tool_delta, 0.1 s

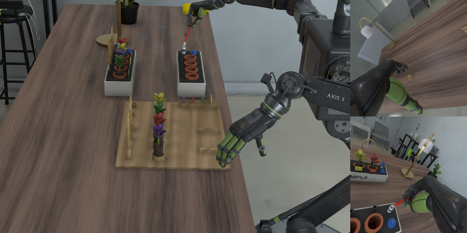R 99 797 2272, -31 95 2, -78 -27 56, 0, tips 15 43 124, 24 55 126, 7 51 125, -10 41 61, -21 40 55. L 193 749 1145, -1 100 0, 96 1 28, 96, tips 15 12 123, 21 -106 124, 4 -106 125, -13 -107 122, -28 -104 102. Base. Camera 1008, 1 49 87, 100 -3 0

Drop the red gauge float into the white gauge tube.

R500499501502499500500t501504499i499497499m500499499r500500500l500500500 L500500500500500500500 B500500500
